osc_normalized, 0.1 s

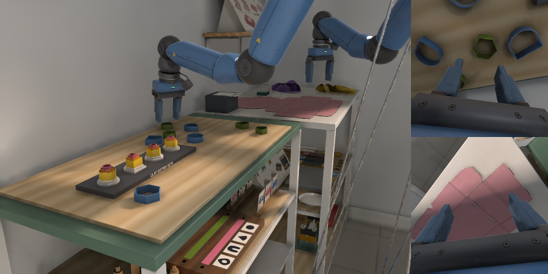R 591 -276 152, 0 0 -100, 0 100 0, 94. L 583 388 77, 18 2 -98, -13 99 0, 55. Base. Camera -490 789 335, 86 -43 -28, -45 -89 -2

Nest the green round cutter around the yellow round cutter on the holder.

[0.000, 0.000, 0.000, 0.000, 0.000, 0.000, -1.00, 0.140, -0.044, -0.041, -0.004, 0.017, 0.030, -0.16, 0.000, 0.000, 0.000]
